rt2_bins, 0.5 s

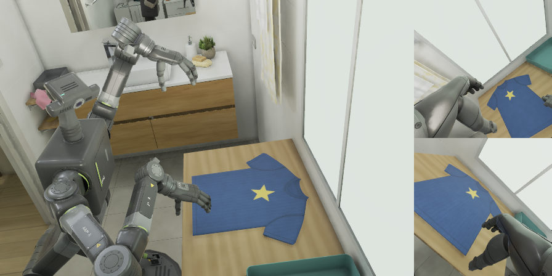R 406 -149 118, 0 0 -100, 99 17 0, 85, tips 15 -3 126, 21 95 127, 4 99 125, -12 98 122, -28 99 105. L 422 29 505, 12 -1 -99, -99 4 -12, 86, tips 15 3 125, 21 -97 126, 4 -101 125, -12 -98 122, -28 -99 105. Base. Camera 551 -994 961, -5 83 -55, 99 -3 -14

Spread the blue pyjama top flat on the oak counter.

0 127 129 125 128 128 130 76 128 136 129 128 123 128 128 122 128 128 124 128 128 123 130 147 166 47 127 119 121 89 128 118 129 128 134 128 128 133 128 128 132 128 128 131 129 128 128 128
